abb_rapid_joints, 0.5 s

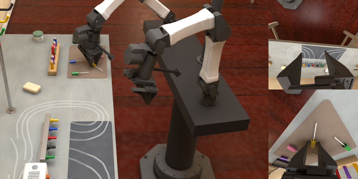R joints 21 48 76 52 105 77, 489 -139 14, 15 -22 -96, 84 55 0, 32. L joints -11 2 101 61 88 -6, 361 360 197, 28 2 -96, -8 100 0, 75. Camera 713 1489 1163, -21 -76 -62, -97 22 5
T_ROB_R: MoveAbsJ [21.0,48.3,76.3,51.8,105.1,77.4], vmax, fine, tool0;
T_ROB_R: g_MoveTo 32.1;
T_ROB_L: MoveAbsJ [-11.4,2.1,101.1,60.9,88.2,-6.3], vmax, fine, tool0;
T_ROB_L: g_MoveTo 75.0;

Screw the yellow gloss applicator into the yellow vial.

T_ROB_R: MoveAbsJ [16.9,50.6,71.1,57.0,94.2,74.1], vmax, fine, tool0;
T_ROB_R: g_MoveTo 32.2;
